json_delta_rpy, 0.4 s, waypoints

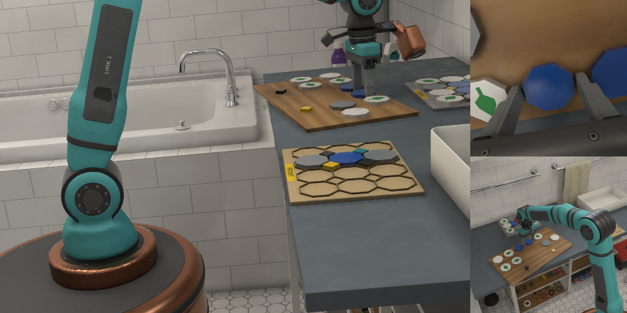R 744 -58 24, 0 0 -100, 8 100 0, 65. Camera 16 -1504 415, 24 92 -32, 95 -29 -9

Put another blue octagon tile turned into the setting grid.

{"arm": {"position": {"x": 0.0, "y": -0.1, "z": 0.0}, "rotation": {"roll": 0.0, "pitch": -0.1, "yaw": 0.0}, "grip": 0.26}}
